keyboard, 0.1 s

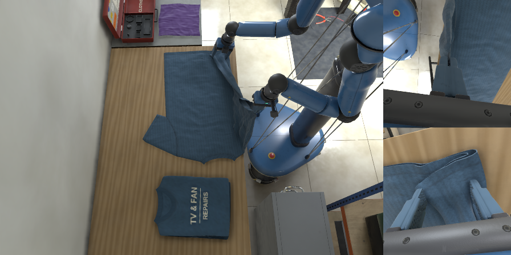R 116 1472 1077, -24 97 0, 97 24 1, 70. L 253 1250 617, -20 98 -1, -98 -20 -1, 2. Base. Camera 1499, -3 92 39, 100 3 0

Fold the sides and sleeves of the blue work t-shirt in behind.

L> d4 f2 w1 x2
